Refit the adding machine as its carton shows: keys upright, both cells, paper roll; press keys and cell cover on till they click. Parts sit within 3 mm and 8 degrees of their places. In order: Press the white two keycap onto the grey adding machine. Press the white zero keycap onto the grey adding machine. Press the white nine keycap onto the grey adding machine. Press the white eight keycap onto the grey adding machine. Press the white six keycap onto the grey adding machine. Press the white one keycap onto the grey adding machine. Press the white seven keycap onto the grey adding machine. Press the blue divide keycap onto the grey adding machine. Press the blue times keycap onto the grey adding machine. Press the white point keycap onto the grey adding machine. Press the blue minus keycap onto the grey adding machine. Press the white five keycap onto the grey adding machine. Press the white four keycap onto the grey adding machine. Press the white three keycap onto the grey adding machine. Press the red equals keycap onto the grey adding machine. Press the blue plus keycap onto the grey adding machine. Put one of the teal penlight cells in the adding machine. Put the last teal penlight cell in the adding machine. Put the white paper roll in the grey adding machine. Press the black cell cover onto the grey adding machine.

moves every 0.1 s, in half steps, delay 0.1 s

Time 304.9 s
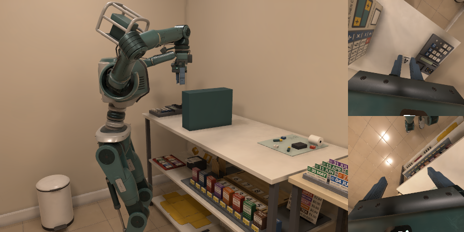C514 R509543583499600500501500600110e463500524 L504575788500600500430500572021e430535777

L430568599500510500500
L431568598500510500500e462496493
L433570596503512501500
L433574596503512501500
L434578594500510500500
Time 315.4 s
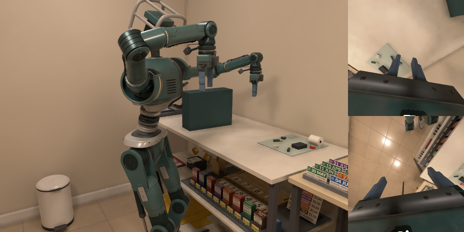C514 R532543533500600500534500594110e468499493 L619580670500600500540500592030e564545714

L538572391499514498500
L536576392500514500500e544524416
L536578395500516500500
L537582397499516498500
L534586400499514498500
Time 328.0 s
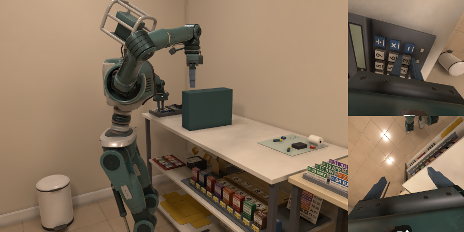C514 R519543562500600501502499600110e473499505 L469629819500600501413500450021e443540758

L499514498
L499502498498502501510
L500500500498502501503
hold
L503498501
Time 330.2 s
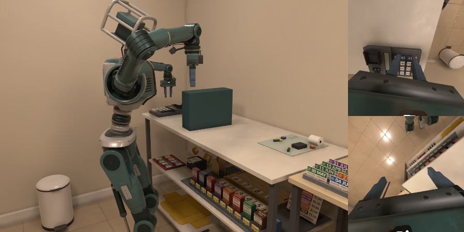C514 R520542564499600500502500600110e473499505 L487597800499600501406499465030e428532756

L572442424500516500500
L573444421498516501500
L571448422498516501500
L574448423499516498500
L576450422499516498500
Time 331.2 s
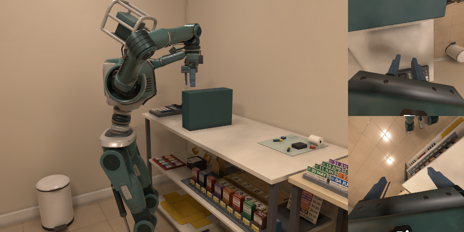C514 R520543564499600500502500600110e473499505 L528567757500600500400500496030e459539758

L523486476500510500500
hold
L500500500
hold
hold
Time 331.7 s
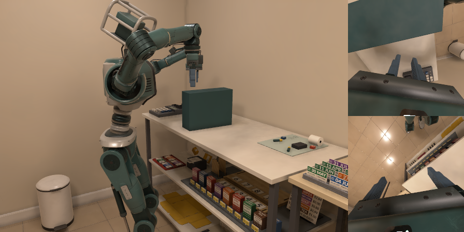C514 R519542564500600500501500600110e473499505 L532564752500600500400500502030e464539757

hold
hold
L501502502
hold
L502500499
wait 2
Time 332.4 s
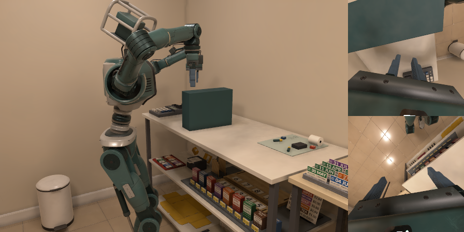C514 R520543564499600500502500600110e473499505 L532565752500600500400500502030e464539757

B502499499
B506496497
B513491493
B520486489
B526481486
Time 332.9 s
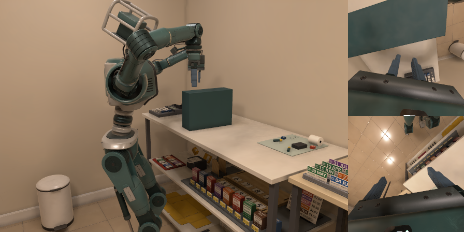C514 R522542560500600500503500600110e474499503 L537565749500600500400500503030e467539755

B532477483
B537473480
B542469477
B546466475
B549464474
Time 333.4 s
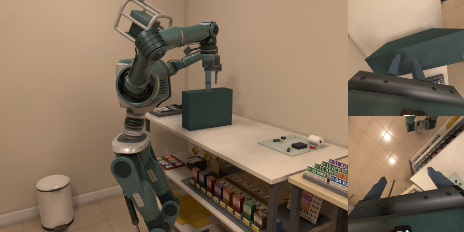C514 R536542539500600500510500599110e483499487 L565565726500600500401500510030e493539739

B551463472
B552461471
B552460471
B552461471
B552462472
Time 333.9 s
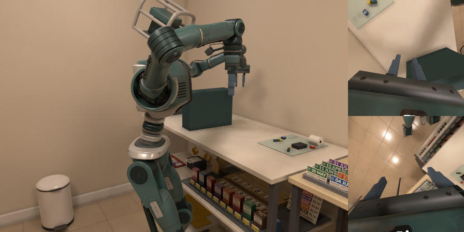C514 R555543504500600500522500598110e497499456 L605565686500600500402500522030e539539705

B551463473
B547465474
B543468476
B539471479
B535475481
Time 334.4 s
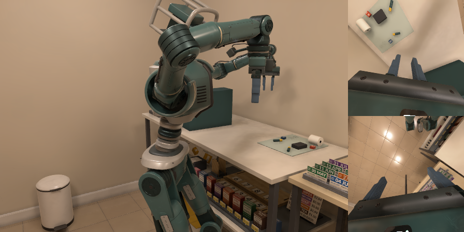C514 R566543476500600501530500595110e504499436 L632565654500600500405500530030e565539680

B529479484
B523484487
B516488491
L498500504 B510493495
hold
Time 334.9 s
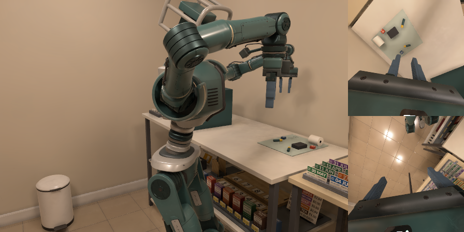C514 R571543460500600501535500594110e508499421 L646565634500600500406500535030e583539661

hold
hold
hold
hold
hold
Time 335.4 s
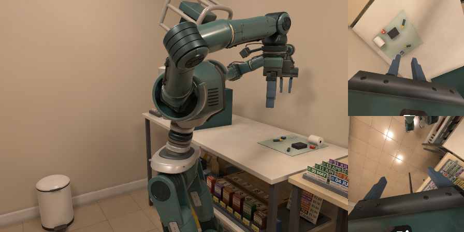C514 R571543460500600500535500594110e508499421 L646565634500600500406500535030e583539661

hold
L517522494500508500500
L537546484500516500500
L555566475500520500500
L563576472500520500500
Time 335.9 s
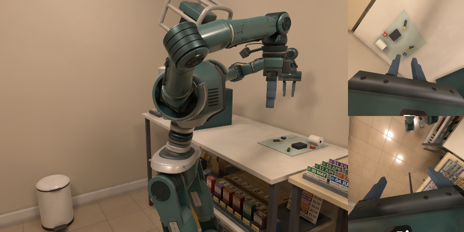C514 R571543460500600500535500594110e508499421 L651571632500600500409500542030e585540660

L567584472500520500500
L566586473500520500500
L565588471499520498500
L563588472501520497500
L559590474501522497500
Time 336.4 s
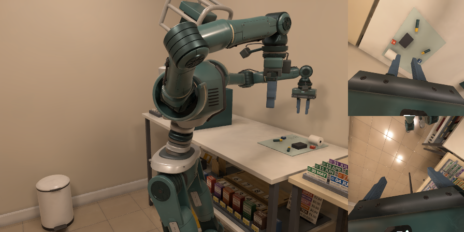C514 R571543460500600500535500594110e508499421 L668593625499600499418500558030e597548650

L556592477499522498500
L551598480500520500500
L542598483502520499500e530530443
L526584488501520497500e520520461
L513560494501518497500e508518476
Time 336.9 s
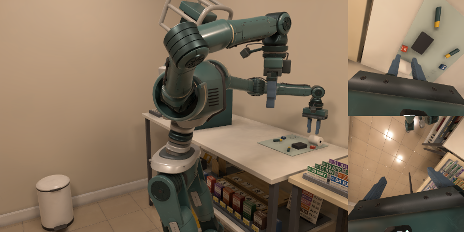C514 R571543460500600500535500594110e508499421 L681619619499600500431499572030e607557634

L504534500499512498500
L502516499500506500500
hold
L500500500500502500500
hold
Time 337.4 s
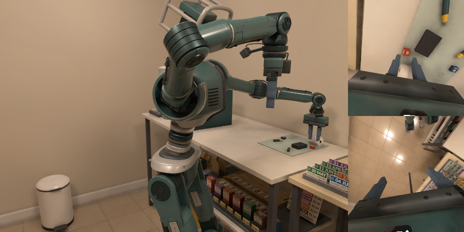C514 R571543460500600500535500594110e508499421 L682625619500600500437500578030e609560630

L500500500
hold
hold
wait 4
L498498501
hold
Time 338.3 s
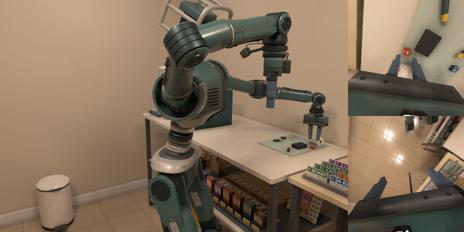C514 R571543460500600500535500594110e508499421 L682625619500600500437500578030e609559630

hold
hold
L499518498
L498536497
L498542497500498500500
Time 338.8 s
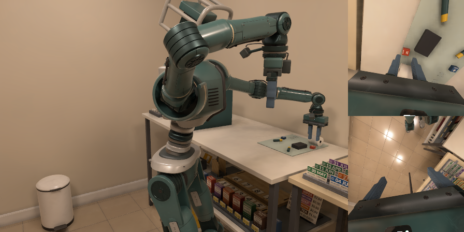C514 R571543460500600500535500594110e508499421 L681628619500600500437500578030e608561630

L499534498
L499526498
L500518500
L500510500
L500504500
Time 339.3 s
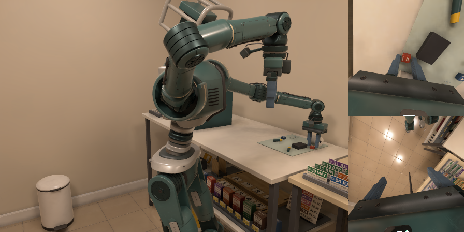C514 R571543460500600500535500594110e508499421 L681635618500600500437500577030e609563628

L500502500
hold
hold
L500500500500500500482
hold
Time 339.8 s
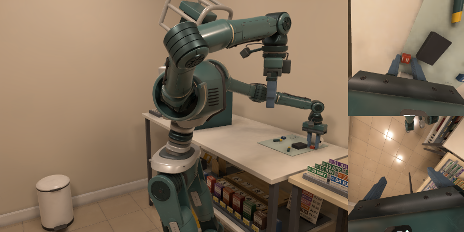C514 R571543460500600500535500594110e508499421 L681635618500600500437500577030e609564628

hold
hold
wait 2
L500486500
L500468500
L500440500
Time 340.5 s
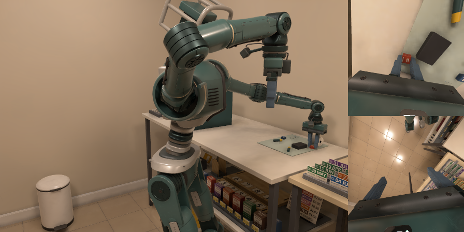C514 R571543460500600500535500594110e508499421 L681634618500600500437500577022e609563628

L498416501
L490396506
L480388513500506500500
L468388520500526500500e475452554
L458392527500548500500
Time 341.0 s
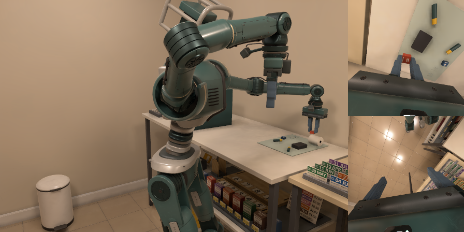C514 R571543460500600500535500594110e508499421 L679612620500600500438500578022e606555637

L445398532501558502500
L438402537501560502500
L434406542501562502500
L432410543501562502500
L428414543501562502500
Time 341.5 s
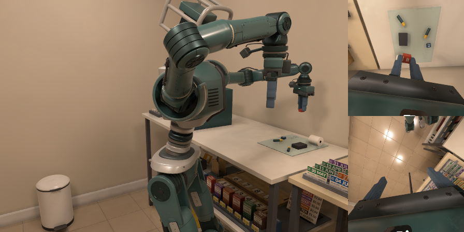C514 R571542460500600500535500594110e508500421 L665584628501600500483500599021e595545652

L428420543500562500500
L438436537500562500500
L454454529499558503500
L478478514499536503500
L493494504
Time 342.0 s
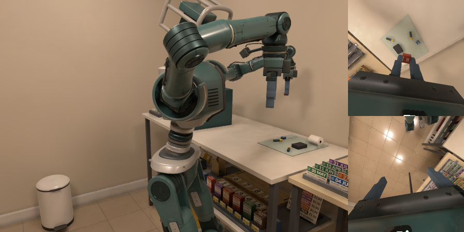C514 R571542460500600500535500594110e508500421 L648566638501600500537500593021e582539661

L500500500
L500500500500500500500
hold
B497502503
B492507507
B486512513
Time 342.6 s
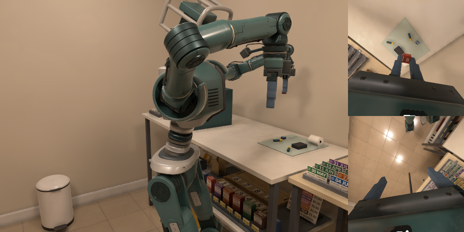C514 R571543462499600501534500594110e508500422 L645565641500600500542500591021e580539664

B480516518
B474519522
B469523526
B465527531
B462530535
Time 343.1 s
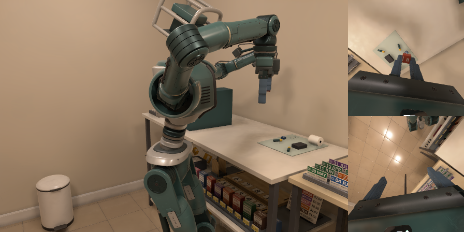C514 R569543480499600501527500596110e509500433 L629565664500600500535500594021e565539679

B458532538
B455534539
B453535541
B452536542
B452536543
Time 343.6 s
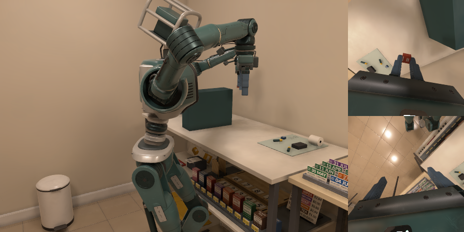C514 R561543513499600500512500599110e509500458 L594565704500600500521500598021e530539709

B452536542
B453535542
B455534540
B458532538
L502500499 B461530535
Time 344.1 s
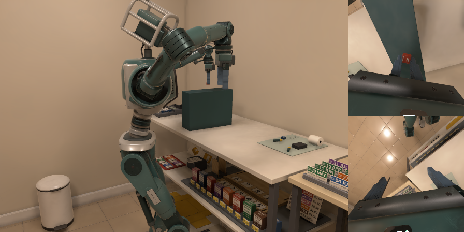C514 R547542547499600500497500600110e504500484 L551565741500600500506500600021e486539736

B465527531
B469524527
B474520523
B480516518
L502500499501500502500 B486512513
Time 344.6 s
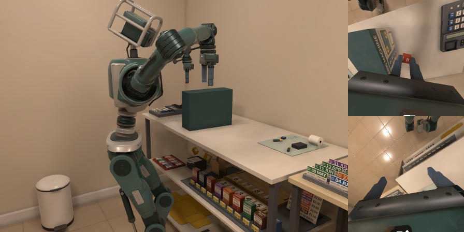C514 R535542569500600500486500599110e498500503 L518565762501600500495500600021e452539751

B491507508
hold
hold
hold
hold
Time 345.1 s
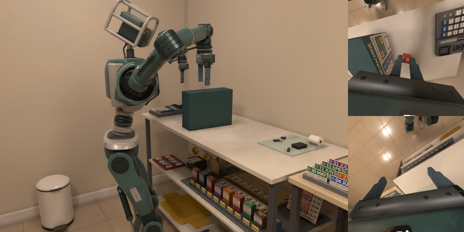C514 R533543572499600500485500599110e497500507 L513565765500600500493500600021e445539754

hold
hold
hold
L497502502500502500500
L483514518500516500500
L464530537500530500500
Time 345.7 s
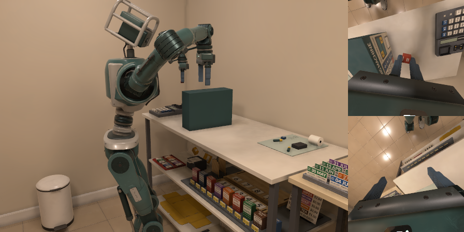C514 R533543572499600500485500599110e497500507 L512565765500600500494500600021e444539754

L444548554500536500500
L431558567500536500500
L425564573500536500500
L425564573500538500500
L429566571501538502500
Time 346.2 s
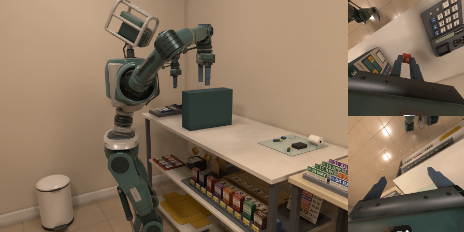C514 R533543572499600500485500599110e497500507 L497578780500600500524500597021e429536752

L429568571501538502500
L429570571500538500500
L430570570500538500500
L433574566502538499500
L434578565502538499500
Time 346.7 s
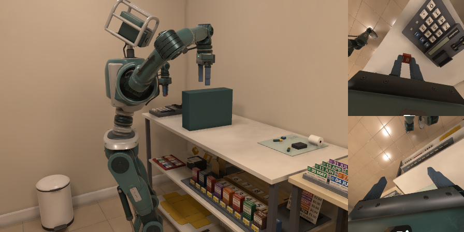C514 R533543572499600500485500599110e497500507 L478596799499600499556501583021e422533751

L437584561501536502500
L445588556501538502500
L462580538501538502500
L479564520502536499500
L493542507500524500500
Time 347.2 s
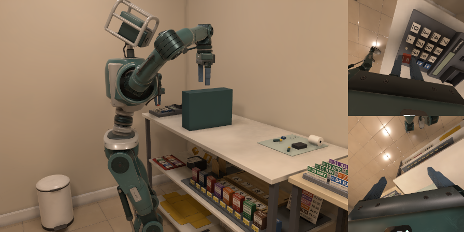C514 R533542573499600500485500599110e497500507 L463618814499600500580501560021e428538752

L498522501500512500500
hold
L502502499
L500500500
hold
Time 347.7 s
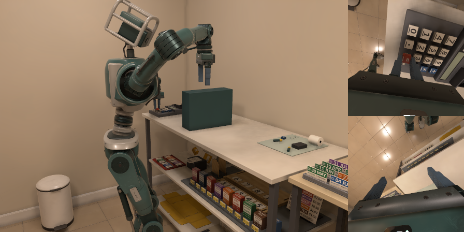C514 R533543572499600500485500599110e497500507 L462624815499600501587500550021e431540753

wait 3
L500510500
L500520500
L500522500502502499500
L500518500
L499518498
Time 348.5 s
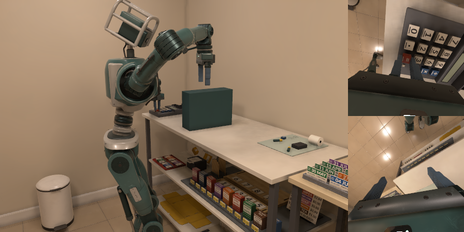C514 R533543572499600500485500599110e497500507 L462627815500600501587500549021e432541753

L501520497
L502522499
L502528499
L501530497
L501532497
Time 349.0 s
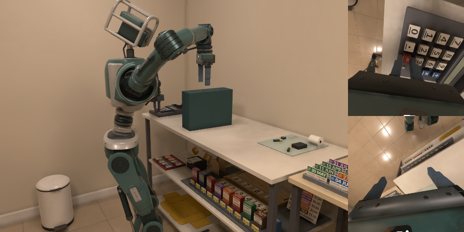C514 R533543572500600500485499599110e497499507 L462629815500600502587499549021e434542753

hold
hold
L501516497
L499504498497502502510
L499500498496500500503
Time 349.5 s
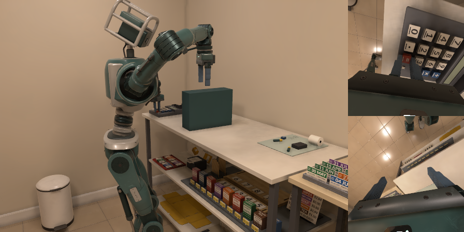C514 R533543572499600500485500599110e497500507 L462629815500600501587500549025e433541753

hold
hold
hold
hold
hold
hold
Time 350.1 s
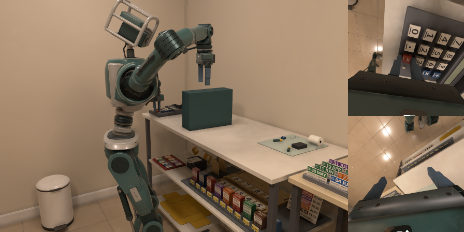C514 R533542572499600500485500599110e497500507 L462629815500600500587500549024e433541753

hold
hold
L502500499
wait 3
L500494500
L500482500
L502466499
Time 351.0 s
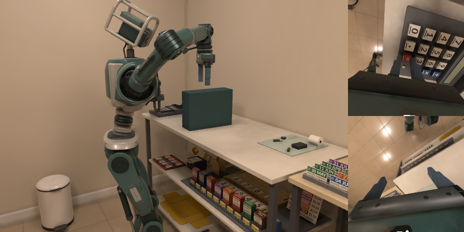C514 R533543572499600500485500599110e497500507 L462628814500600500587500549024e433541753

L508450495
L523430481500496500500
L541414467500492500506e460480492
L554408454500488500500
L566412444500488500500
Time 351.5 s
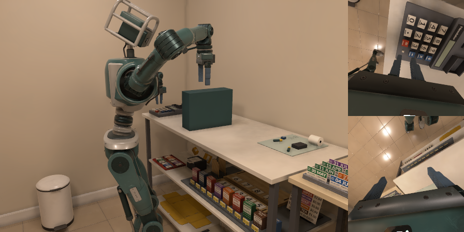C514 R533542572499600500485500599110e497499507 L468610809500600501585499553028e425536752

L572420438498488501500
L576426433498488501500
L580430431500490500500
L580432431500490500500
L581436430497488499500
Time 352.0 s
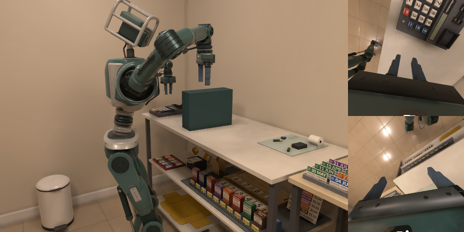C514 R533543572499600500485500599110e497499507 L488590792500600501579499561030e424535751

L583438429497488499500
L585440428500490500500
L585442428500490500500
L585444428500488500500
L581446430498488501500
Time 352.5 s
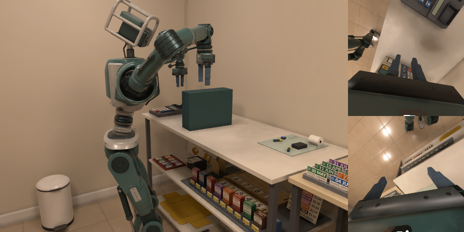C514 R533543572499600500485500599110e497499507 L513572771500600501571500570030e444539754

L568456443497488499500
L550470459499490498500
L524486478500494500500
L507496493
hold
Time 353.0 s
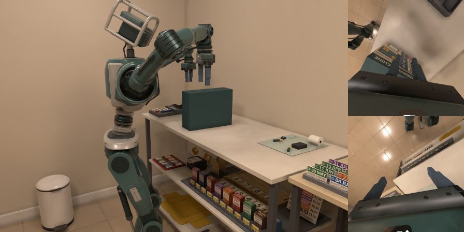C514 R533543572499600500485500599110e497499507 L524565762500600500566500575030e456540753

hold
B501500499
B505498492
B513494479
B523488464
B532484451
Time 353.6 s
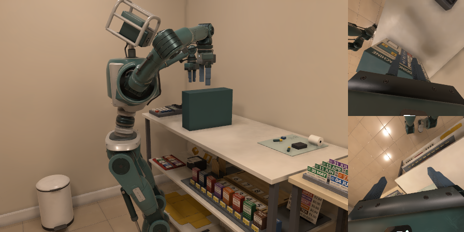C514 R534542568500600500489500599110e496499505 L532565758500600500569500572030e462540751

B539480440
B544478432
B547476427
B547475426
B546476428
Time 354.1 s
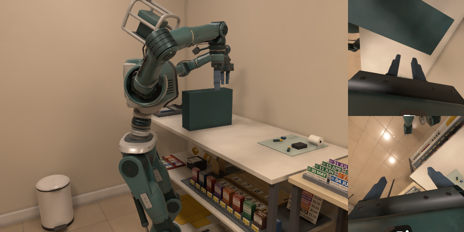C514 R543543537500600500513500599110e491499486 L587565722499600500584501554030e513540734

B542478434
B537481442
B530485453
B521490466
B512494481
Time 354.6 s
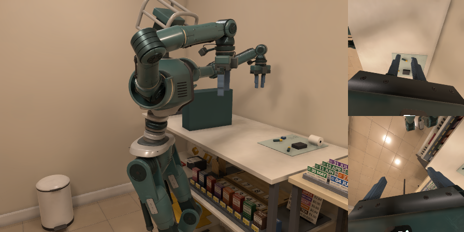C514 R544543506499600501534500594110e481500467 L628565677499600500594501533030e564540702

hold
hold
hold
hold
hold
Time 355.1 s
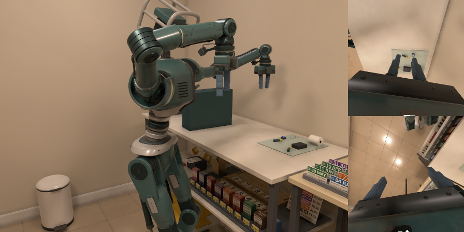C514 R544542506500600500535500594110e480499467 L629565675500600500595500533030e566540700

hold
hold
L514524491500494500500
L532550480500488500500
L549578469500486500500
